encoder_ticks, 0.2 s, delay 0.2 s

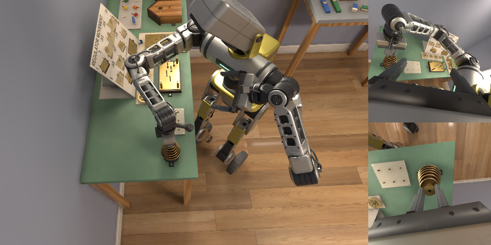R joints 86 14 -79 89 -94 99 -69, 439 -8 165, 0 0 -100, 59 81 0, 26. L joints 72 50 -16 144 -69 76 46, 249 68 406, 23 -85 -47, -84 -42 34, 110. Torso joints 412. Base. Camera 689 332 1118, -33 -33 -88, -70 72 -1
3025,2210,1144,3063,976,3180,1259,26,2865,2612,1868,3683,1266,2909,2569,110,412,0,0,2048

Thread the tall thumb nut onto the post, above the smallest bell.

3016,2209,1153,3063,968,3187,1832,9,2865,2612,1867,3683,1265,2909,2569,110,412,0,0,2048
